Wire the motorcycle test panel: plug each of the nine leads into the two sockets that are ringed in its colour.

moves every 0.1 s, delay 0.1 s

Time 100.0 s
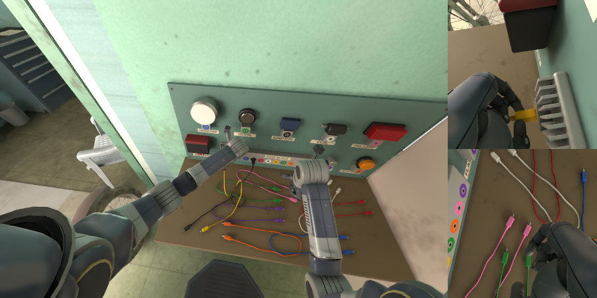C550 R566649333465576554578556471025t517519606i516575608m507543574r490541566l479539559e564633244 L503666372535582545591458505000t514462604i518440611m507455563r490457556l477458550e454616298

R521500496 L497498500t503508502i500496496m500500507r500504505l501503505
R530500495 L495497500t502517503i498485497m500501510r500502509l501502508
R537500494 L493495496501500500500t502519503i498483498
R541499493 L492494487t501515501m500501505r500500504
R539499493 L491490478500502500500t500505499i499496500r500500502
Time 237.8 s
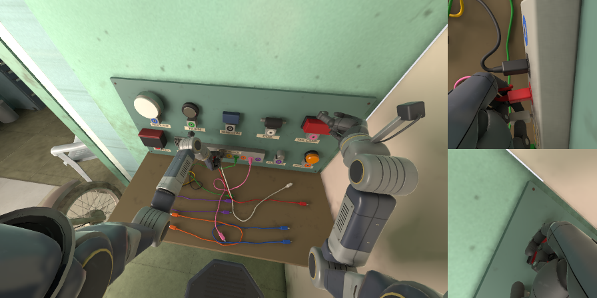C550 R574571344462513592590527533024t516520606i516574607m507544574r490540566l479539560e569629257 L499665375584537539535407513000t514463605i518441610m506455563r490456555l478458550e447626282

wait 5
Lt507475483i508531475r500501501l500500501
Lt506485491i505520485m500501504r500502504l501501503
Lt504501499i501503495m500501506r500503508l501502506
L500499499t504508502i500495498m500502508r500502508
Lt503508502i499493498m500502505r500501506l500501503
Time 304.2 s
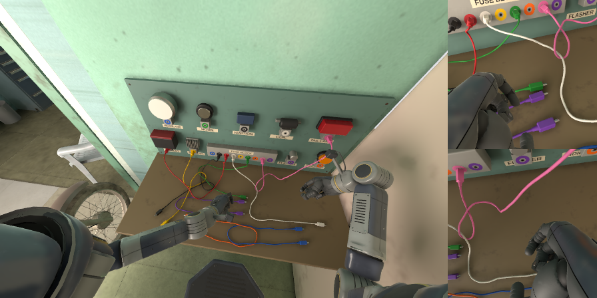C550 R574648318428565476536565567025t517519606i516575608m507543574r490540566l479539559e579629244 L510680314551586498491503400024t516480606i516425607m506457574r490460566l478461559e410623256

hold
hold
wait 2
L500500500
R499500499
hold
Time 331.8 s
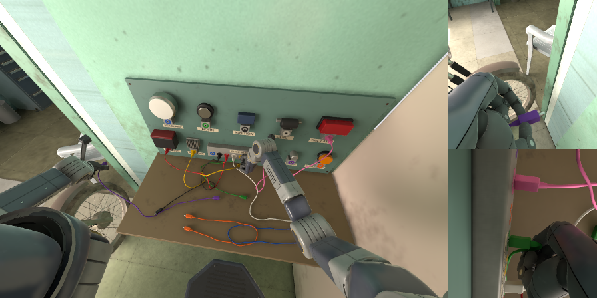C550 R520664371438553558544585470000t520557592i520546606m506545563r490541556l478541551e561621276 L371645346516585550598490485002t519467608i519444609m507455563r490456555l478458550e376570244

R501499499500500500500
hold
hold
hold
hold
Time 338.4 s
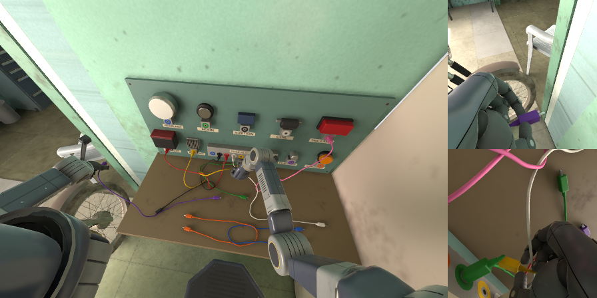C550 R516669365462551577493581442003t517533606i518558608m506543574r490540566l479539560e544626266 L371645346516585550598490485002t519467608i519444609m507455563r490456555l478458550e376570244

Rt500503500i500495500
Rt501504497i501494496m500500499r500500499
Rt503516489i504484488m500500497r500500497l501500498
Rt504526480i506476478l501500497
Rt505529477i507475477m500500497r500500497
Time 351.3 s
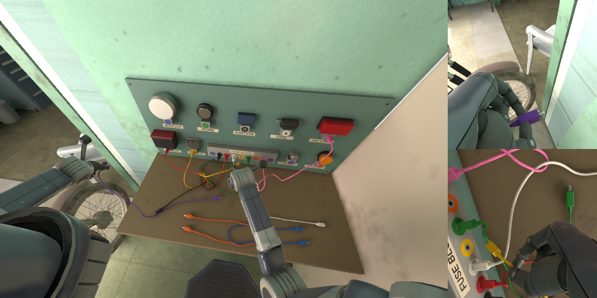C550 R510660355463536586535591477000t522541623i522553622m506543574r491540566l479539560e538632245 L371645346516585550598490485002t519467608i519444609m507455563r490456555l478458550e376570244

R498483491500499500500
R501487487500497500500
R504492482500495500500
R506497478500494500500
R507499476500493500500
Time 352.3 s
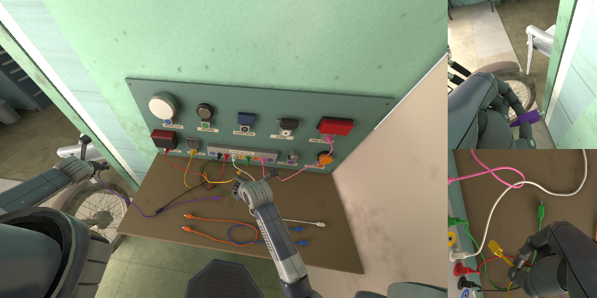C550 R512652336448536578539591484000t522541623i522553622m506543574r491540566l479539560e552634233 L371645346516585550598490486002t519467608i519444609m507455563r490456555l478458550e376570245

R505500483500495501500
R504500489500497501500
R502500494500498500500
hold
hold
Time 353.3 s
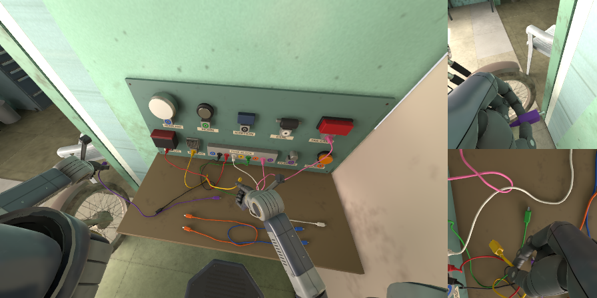C550 R514653329442536573540591487000t522541623i522553622m506543574r491540566l479539560e560634227 L371645346516585550598490486002t519467608i519444609m507455563r490456555l478458550e376570245

R501505495499499494500
R500510491497497490500
R499514488496496486500
R500516487496496483500
R500517486496495483500
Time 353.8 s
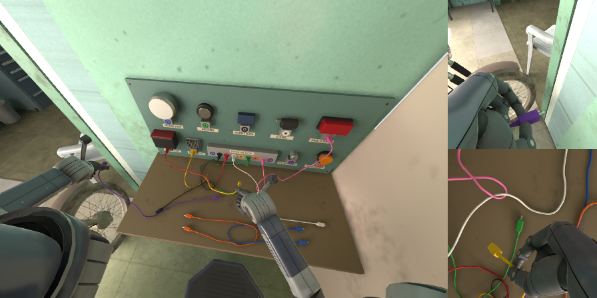C550 R514659325446549568556582486000t522541623i522553622m506543574r491540566l479539560e559634228 L371645346516585550598490486002t519467608i519444609m507455563r490456555l478458550e376570245

R500518486496495482500
R499517486496495482500
R498517486496495483500
R499517486496495483500
R499515487497495484500
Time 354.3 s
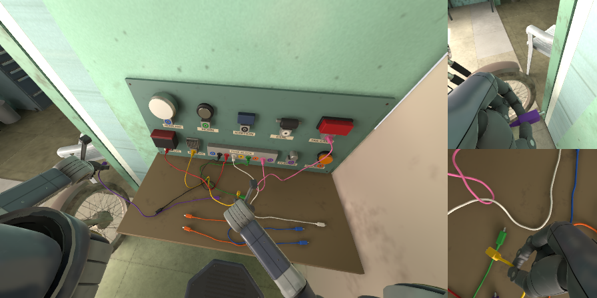C550 R513669317460570559581557487000t522541623i522553622m506543574r491540566l479539560e557634230 L371645346516585550598490486002t519467608i519444609m507455563r490456555l478458550e376570245

R499513488498496486500
R500513489499496487500
R499513489499496488500
R499512489499496488500
R499511489499496488500
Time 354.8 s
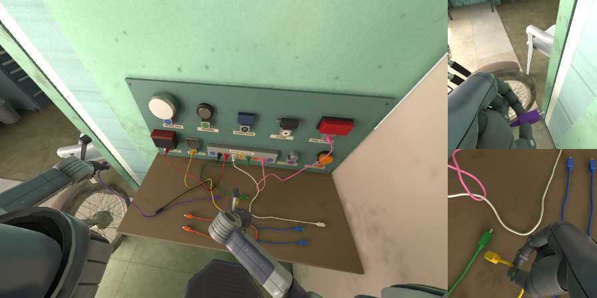C550 R513677311475580554594534493000t522541623i522553622m506543574r491540566l479539560e555634232 L371645346516585550598490486002t519467608i519444609m507455563r490456555l478458550e376570245

R499510490499497489500
R500510489499497490500
R500510489499497491500
R500508490500497491500
R500506493500498493500
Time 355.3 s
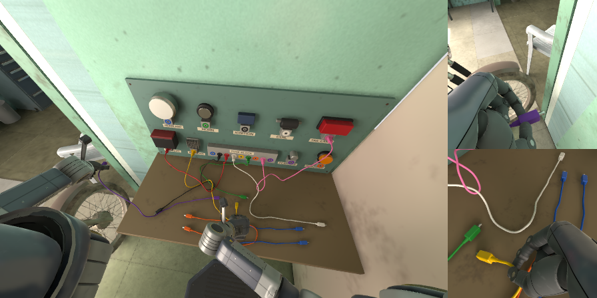C550 R513683306488585552599515498000t522541624i522553622m506543574r491540566l479539560e554634233 L371645346516585550598490486002t519467608i519444609m507455563r490456555l478458550e376570245

R500504494500499496500
hold
hold
hold
hold
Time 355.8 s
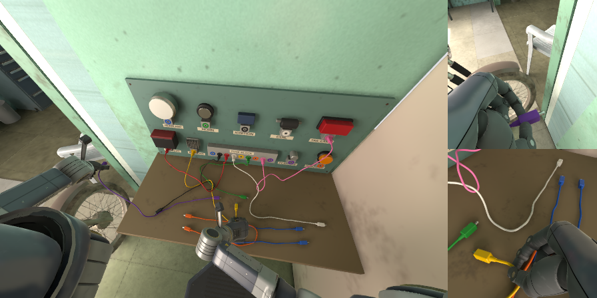C550 R513685304492585552600509500000t522541623i522553622m506543574r491540566l479539560e553634234 L371645346516585550598490485002t519467608i519444609m507455563r490456555l478458550e376570245

Rt496498499i498500499m500500499r500500499
Rt495494498i496507501m500500497r500500497l500500498
Rt497515489i498488492l501500497
Rt501524484i501480487m500500497r500500497
Rt502521488m500500497r499500497l501501497
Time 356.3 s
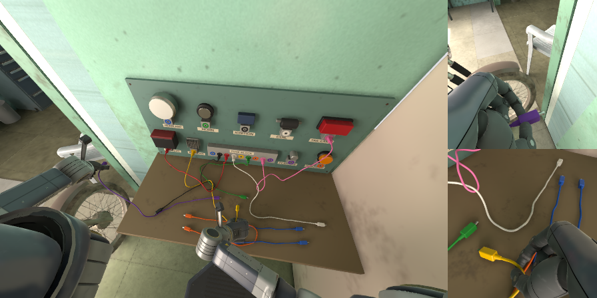C550 R513685304492585552600509500000t518543619i518552620m506543572r491540564l479539557e553634234 L371645346516585550598490486002t519467608i519444609m507455563r490456555l478458550e376570245

Rt502515491i503484491m500500497
Rm500500497r500500497l500500498
Rm500500497r500500497l500500498
Rm500500497l500500498
R500497499m500500497r500501497l500501498
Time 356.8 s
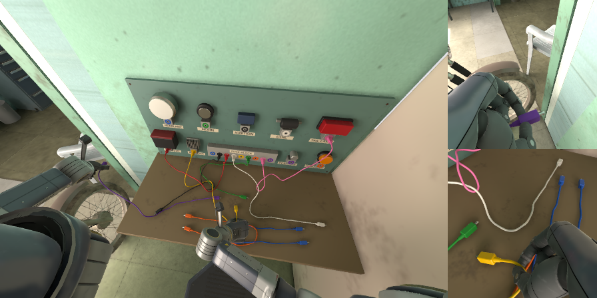C550 R513685304492585552600509500000t518543618i518552620m507543567r490540560l479540554e553634234 L371645346516585550598490485002t519467608i519444609m507455563r490456555l478458550e376570245

R500494499m500500497l500501498
R500492500500501499500
R500492501500503499500m500501498r500501499l500501499
R498493506500507497500l500501499
R496495510499510495500m500501499r499501499
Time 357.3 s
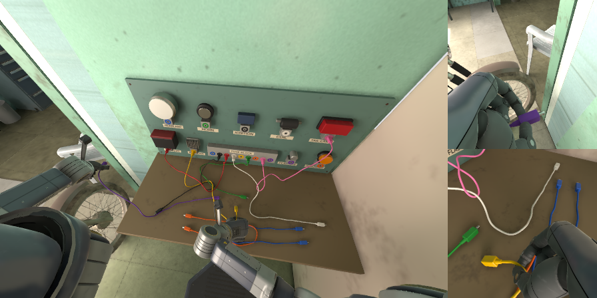C550 R513681305495585552600508497000t518543618i518552620m507544563r490542557l478541552e551634234 L371645346516585550598490485002t519467608i519444609m507455563r490456555l478458550e376570245

R495496513499513495500r499501499e463495513
R495496514499514495500
R495497510499512495500r500501499
R498498508500508496500
R500499503500504498500
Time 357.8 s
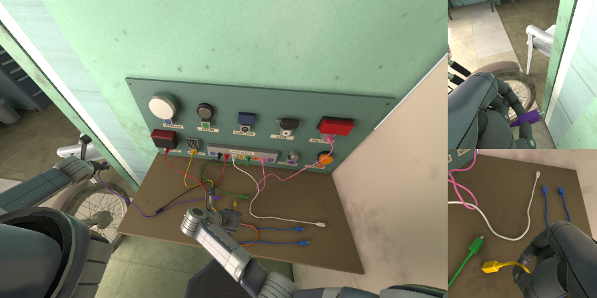C550 R511680312515586549597498474000t518543618i518552620m507545563r490543556l478542551e534631241 L371645346516585550598490485002t519467608i519444609m507455563r490456555l478458550e377570245

R501499500
hold
hold
hold
R501501497501499501500
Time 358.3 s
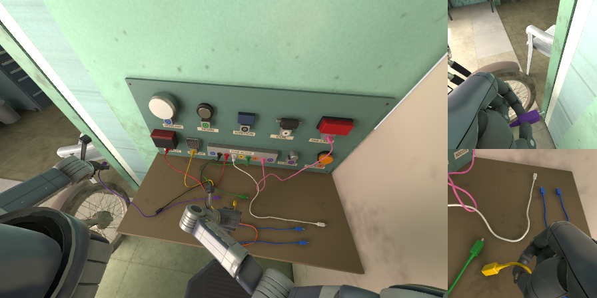C550 R511679312517586549596497472000t518543618i518552620m507545563r490543556l478542551e532630243 L371645346516585550598490486002t519467608i519444609m507455563r490456555l478458550e376570245

R501503495501497501500
R502505492500495501500
R503507490500494501500
R503507489500494501500
R503507490500494501500
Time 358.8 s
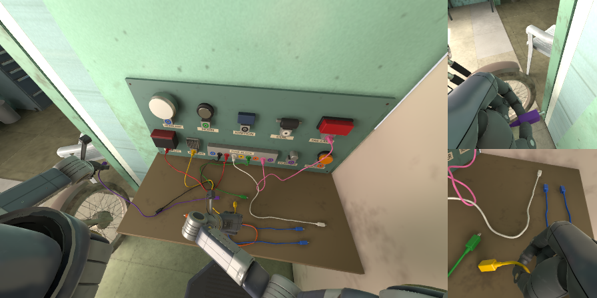C550 R511682309512586550598499480000t518543618i518552620m507545563r490543556l478542551e536632240 L371645346516585550598490485002t519467608i519444609m507455563r490456555l478458550e376570245

R502506492500495501500
R502504494501497501500
R501502496
hold
hold
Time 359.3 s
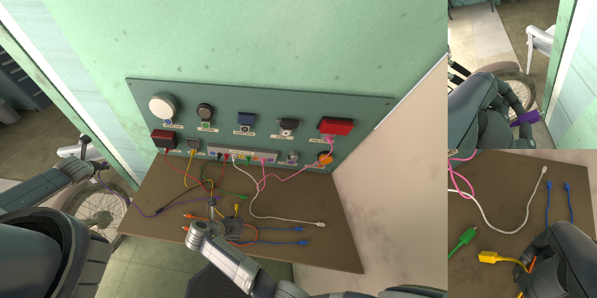C550 R512685306507585552599500486000t518543618i518552620m507545563r490543556l478542551e541633238 L371645346516585550598490485002t519467608i519444609m507455563r490456555l478458550e376570245

hold
hold
Rt501509496i502489495m500500501r500500501l500500501
Rt498489506i499513506m500498503r500499504
Rt497461508i497533508m500500506r500498509l501498504
Rt497451505i497551503m500498508r500499506l501497507
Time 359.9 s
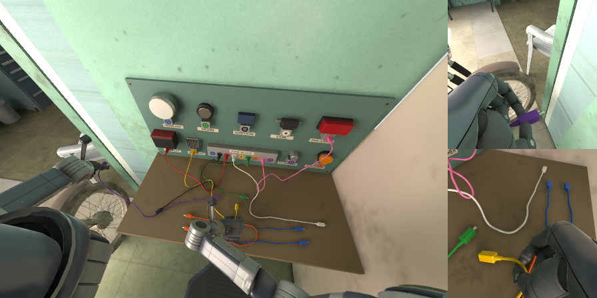C550 R512685306507585551599500486000t518542619i518554621m507544564r490543557l478542552e541633238 L371645346516585550598490486002t519467608i519444609m507455563r490456555l478458550e376570245

Rt499460500i498537499m500499507l501498506
Rt500479498i500521496m500500506r500500502
Rt500492499i500507498l500500502
Rt499494499i500504499
Rr500499501
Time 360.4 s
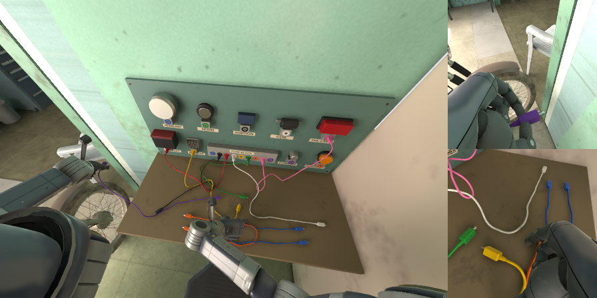C550 R512685306507585552599500486067t516491624i515604624m507543574r490541564l479539558e541633238 L371645346516585550598490485002t519467608i519444609m507455563r490456555l478458550e376570245

Rt500497499r500499501
R501499499t500509501i500492502
R501497499t500516501i500489502r500500501
R501494499t500515499i500489501
R501492499t500511494i500489495
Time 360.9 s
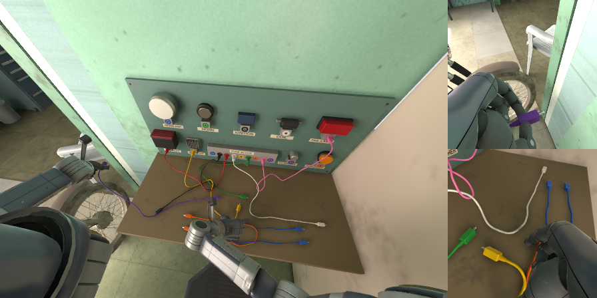C550 R512684306507585551599500486059t515497625i515598626m507544575r490540566l478539559e541633238 L371645346516585550598490485002t519467608i519444609m507455563r490456555l478458550e376570245

R501492500t501511487i500490491
R502494501500502500500t501510484i501487482
R503497502499503500500t501509488i501489486
R505499503499504499500i500496492
R505500504500505499500i500497498
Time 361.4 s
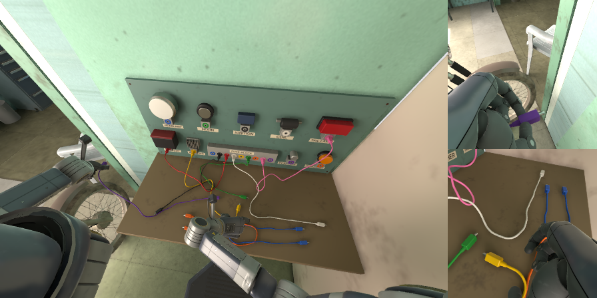C550 R512681307508586551599500483030t517515609i516578609m507544575r490540566l478539559e541633238 L371645346516585550598490485002t519467608i519444609m507455563r490456555l478458550e376570245

R505500504500506499500t500504499i500499499
R505500504500505499500t500508498i501494498m500500498r500500498l501500499
R505500504500505499500t500503499i501497499m500500499r500500499l501500500
R504500503500505499500t500506498i501493498m500500497r500500498l500500498
R504500502500504499500t500496501i500502501m500500501r500500501l500500501
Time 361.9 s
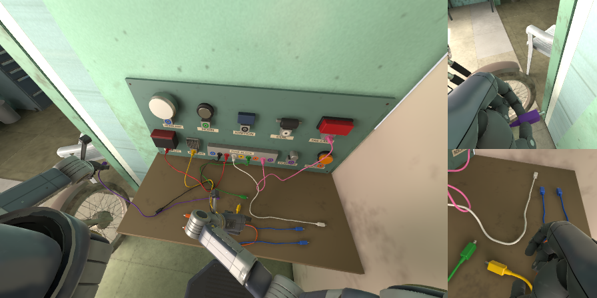C550 R515681310515586549597498474020t517523606i517573606m507544573r490540565l479539559e537632240 L371645346516585550598490486002t519467608i519444609m507455563r490456555l478458550e376570245

R502500502
Ri499504502
R501499499
hold
hold
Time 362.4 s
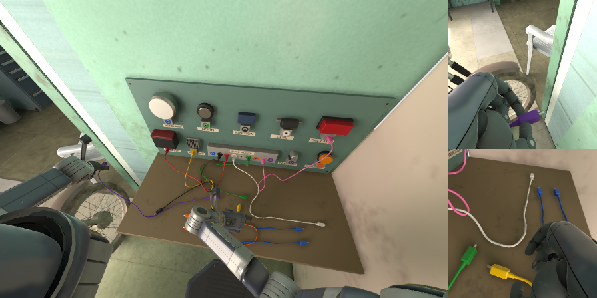C550 R516681311518586548596497471025t517519607i516575608m507544574r490540566l479539560e535631241 L371645346516585550598490485002t519467608i519444609m507455563r490456555l478458550e376570245

hold
R502503503500501500500t500504500i501495500
R503507508500502500500
R504511511500503501500i500495500
R504513512500503501500t500502500i500495500
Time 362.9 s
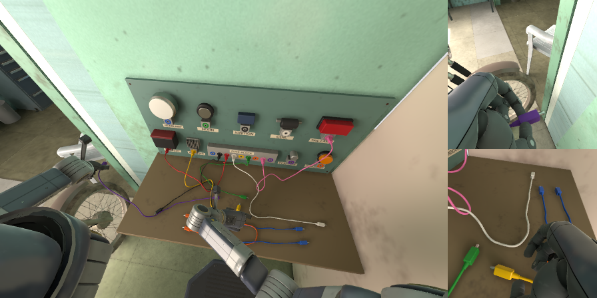C550 R517684313519586548595497469019t517522607i517570608m507544574r490540566l479539560e534631243 L371645346516585550598490485002t519467608i519444609m507455563r490456555l478458550e376570245

R504512508500502500500t500503500i500495500 Lt501483490i503517488
R502510503i501495500
R501508500t501503500i501495500
R501505500t501503500i501495500
Rt501503500i501495500
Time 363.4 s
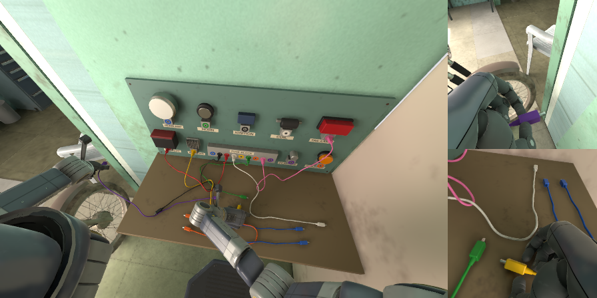C550 R518689317520586547594497466012t517526607i518563608m507544574r490540566l479539560e531630246 L371645346516585550598490485002t519467608i519444610m507455563r490456555l478458550e376570245

Rt500503500i500495500
Rt500504500i500495500
R501500499t499504500i500495500
Rt500503500i500499500
Rt501511495i503489493m500500499r500500499l500500499
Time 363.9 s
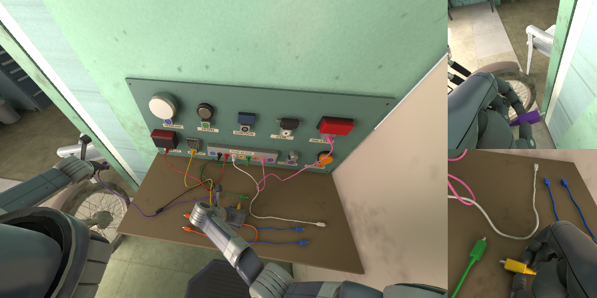C550 R518690317519586547594497467004t518531607i518557609m507544574r490540566l479539560e531630246 L371645346516585550598490485002t519467608i519444610m507455563r490456555l478458550e376570245

Rt502523487i505479484m500500497r500500497l501500497
R501500499t503526483i505475480
Rt503522487i502478483m500500497r500500497
Rt502517491i503481487m500500497r500500497l501500497
Rt502513493i503485491m500500497
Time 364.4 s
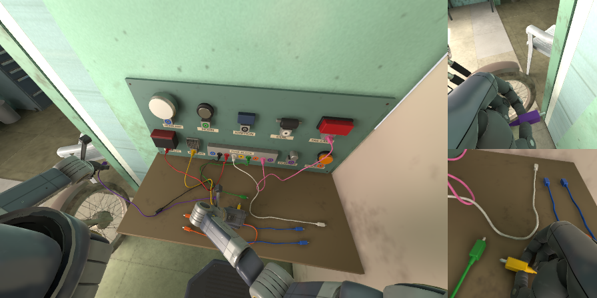C550 R518690317520586547594497467000t517535605i519556608m507544571r490540563l479539557e531630246 L371645346516585550598490485002t519467608i519444610m507455563r490456555l478458550e376570245

Rt502514493i503484491m500500497r500500497
Rm500500497r500500497l500500498
hold
Rm500500497r500501497l500501498
hold
Ri503484489m500500497
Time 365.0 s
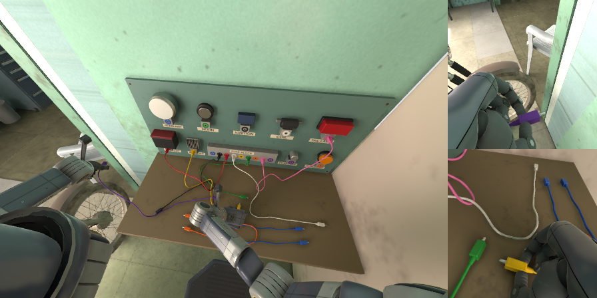C550 R518690317519586547594497467001t517534606i519556609m507544565r490540558l479540553e531630246 L371645346516585550598490485002t519467608i519444610m507455563r490456555l478458550e376570245

Rt501510495i502489492m499500500r500500501l500500501
Rt500498499i499503497m500500505
Rt499490500i498516499m500501508r500499505l500499505
Rt499485501i497518499m500501507
Rt499485502i497516500m500500506
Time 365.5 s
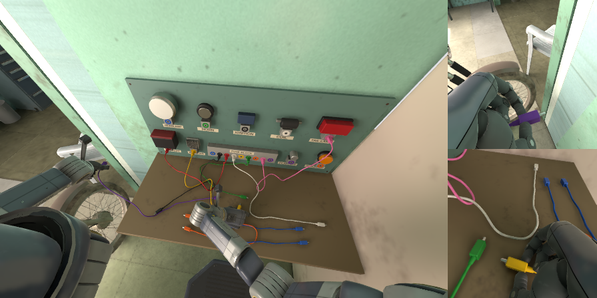C550 R518690317520586547594497467010t517529605i518565607m507544570r491540561l479539555e531630246 L371645346516585550598490486002t519467608i519444610m507455563r490456555l478458550e376570245

Rt499487502i498506500r500500502l500500502
Rt499492500i499501500r500500502l500500502
hold
Rt500497499r500500502l500500502
Rt500498499
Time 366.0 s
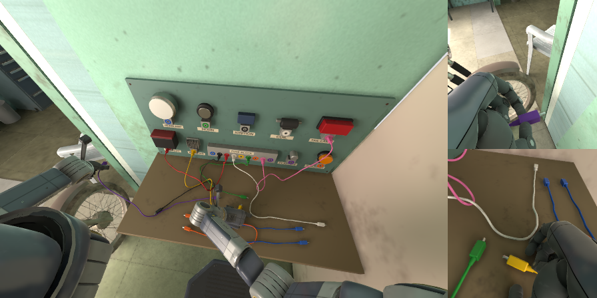C550 R518690317519586547594497466028t517516607i516575608m507544574r491540564l479539559e531630246 L371645346516585550598490486002t519467608i519444610m507455563r490456555l478458550e376570245

Rt500499499
Rt500500499r499500501
R501498499
R501494499t500501499
R500490498t499502499
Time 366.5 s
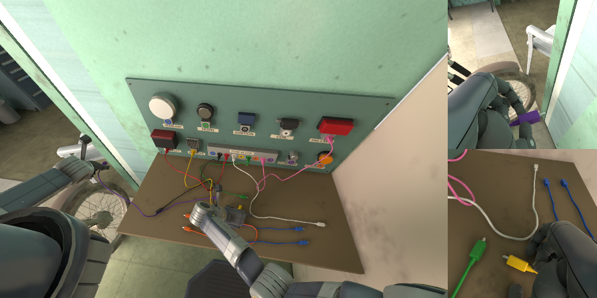C550 R518689317519586547594497467028t517517607i516575608m507544574r490540566l478539560e531630246 L371645346516585550598490486002t519467608i519444610m507455563r490456555l478458550e377570245

R500489495
R498488491t500502500
R496487487
R496488487t500501500
R498491489
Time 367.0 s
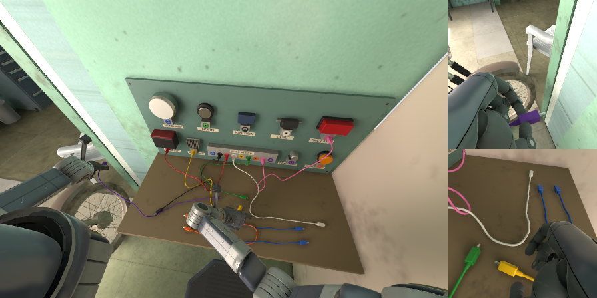C550 R516683313519586547594497467025t517519606i516575608m507544574r490540566l478539560e533630244 L371645346516585550598490485002t519467608i519444610m507455563r490456555l478458550e376570245

R500495493t499500500
hold
Lt503483490i503517488
hold
hold
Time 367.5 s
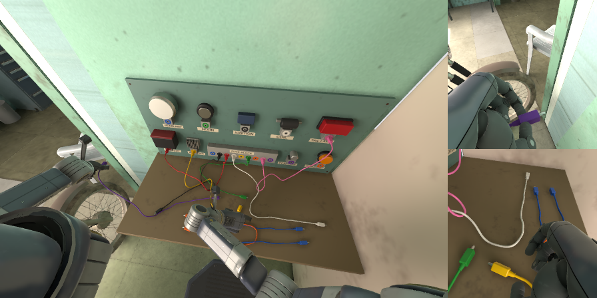C550 R516681311519586547594497467025t516520606i516575608m507544574r490540566l478539560e534631242 L371645346516585550598490486002t519467608i519444609m507455563r490456555l478458550e376570245

hold
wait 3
R500500499
Rt500502500i500498500
R502502502t501504500i501495500
R505506506
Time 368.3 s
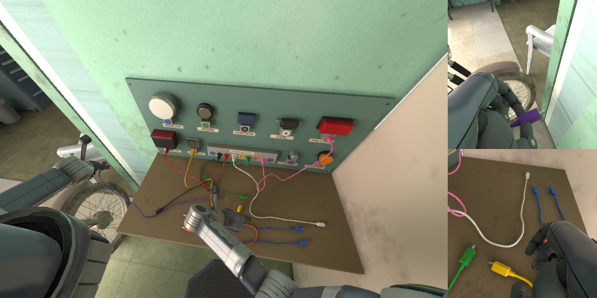C550 R515681311520586547594497466024t516520606i516574608m507544574r490540566l478539560e534631243 L371645346516585550598490485002t520467608i518445609m507455563r490456555l478458550e376570245

R507511509i500495500
R507514511501500500500t500501500i500495500
R506513508t500502500i500495500
R503511504t500503500i501495500 Lt500483490
R501508501t500504500i500495500
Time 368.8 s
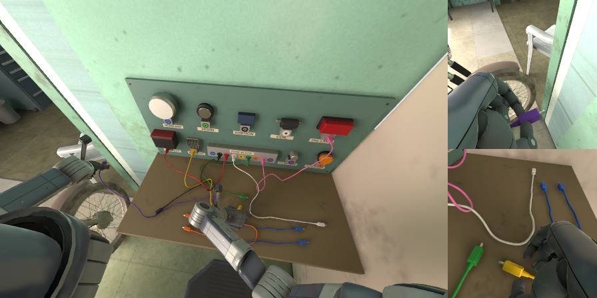C550 R518687316520586548594497466016t517524606i517566608m507544574r490540566l478539560e533630245 L371645346516585550598490486002t520467608i518445609m507455563r490456555l478458550e376570245

R501506500t500504500i500495500
Rt500504500i500495500
R501501499i501495500
Rt500503500i500495500
Rt500504500i500495500
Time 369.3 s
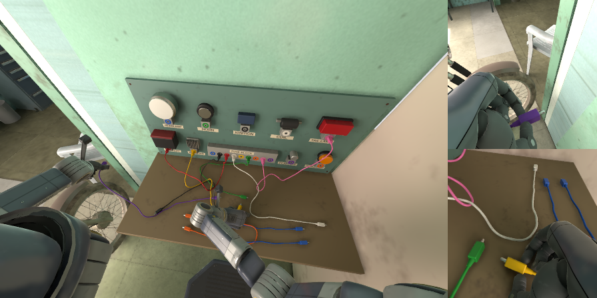C550 R518690316520585548594497466007t517529606i518559608m507544574r490540566l478539560e532630246 L371645346516585550598490485002t520467608i518445609m507455563r490456555l478458550e376570245

Rt500503499i500497498
Rt501515493i503486491m500500498r500501498l501500498
Rt503525485i506477482m500500497r500500497
Rt504527483i506475480m500500497l501501497
Rt505528481i507473476m500500497r500500497
